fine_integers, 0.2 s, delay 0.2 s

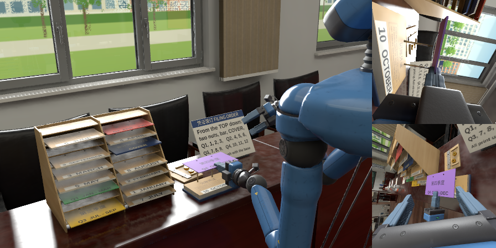R 589 -87 1031, 49 70 -51, 25 -68 -69, 94. L 603 71 890, 100 -1 0, 0 0 100, 2. Base. Camera -483 953 1509, 79 -53 -30, -57 -82 -3
58886,-8656,103145,-21992,-304,-7264,9400,60305,7071,88958,12206,11997,12024,198,0,0,0

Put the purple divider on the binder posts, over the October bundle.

58884,-8664,103140,-21986,-302,-7264,9400,60393,6951,88278,12165,11977,12042,36,0,-12,-1
